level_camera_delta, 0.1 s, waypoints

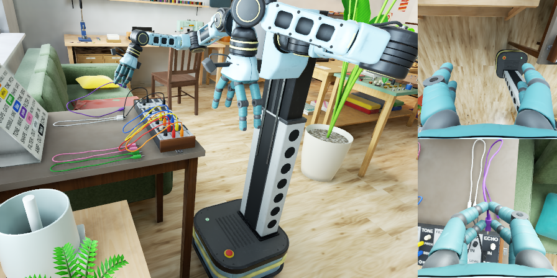R -379 377 1237, -37 87 -32, -51 10 86, 0, tips 18 -5 132, 19 8 132, -19 12 131, -19 -9 131. L 80 233 600, 0 100 0, -43 0 90, 112, tips 19 66 131, 19 -66 131, -19 -66 131, -19 66 131. Base. Camera 525, 4 46 89, 100 -8 0

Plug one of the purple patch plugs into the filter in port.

R580480450470495549500t500524486i500467478m500470482r500530481 L500500500500500500500 B500500500
